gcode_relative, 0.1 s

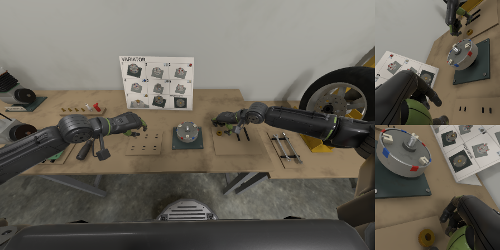R 485 -181 818, 1 0 -100, 70 71 1, 26, tips 16 18 107, 16 75 107, 6 44 74, -10 40 66, -21 39 60. L 416 196 909, 30 -8 -95, -54 80 -24, 8, tips 15 -31 124, 15 -63 125, 6 -44 74, -10 -40 66, -21 -39 60. Base. Head -1 51. Camera 97 -1 1353, 62 -1 -78, -2 -100 0

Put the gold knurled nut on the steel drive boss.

T1 G91 G1 X-1.0 Y-0.1 Z-4.1 A0.0 B0.0 C0.0 S26.3
T2 G91 G1 X0.0 Y0.0 Z0.0 A0.0 B0.0 C0.0 S7.8
